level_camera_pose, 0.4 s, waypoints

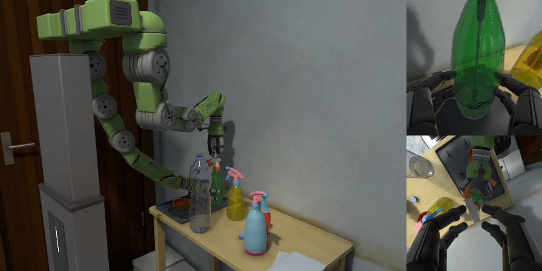R 56 415 1462, -1 100 0, -23 -1 97, 27, tips 19 -21 147, 18 21 147, -18 21 147, -18 -22 147. L 63 617 1469, 95 29 8, 9 0 -100, 66, tips 18 43 146, 18 -39 141, -18 -40 140, -18 44 146. Base. Camera 681, 0 22 98, 100 1 0
R514604615499600500477499597027t500500500i500500500m500500500r500500500 L516654617595529508509500400066t500500500i500500500m500500500r500500500 B500500500

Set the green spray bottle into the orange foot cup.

R514607616499600500444499583027 L516654617595529508509500400052t500476496i500531490m500532489r500462490
